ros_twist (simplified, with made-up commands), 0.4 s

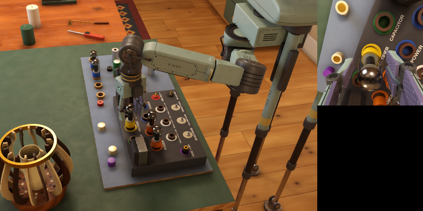R 698 220 127, 0 0 -100, -93 -37 0, 50. Base. Camera 881 1125 952, -22 -73 -65, -97 24 6

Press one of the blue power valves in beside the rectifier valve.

twist: {linear: {x: 0.003, y: -0.003, z: 0.095}, angular: {x: 0.00, y: 0.00, z: 0.00}}
gripper: {position: 0.050}
cmd_vel: {linear: {x: 0.000, y: 0.000}, angular: {z: 0.000}}
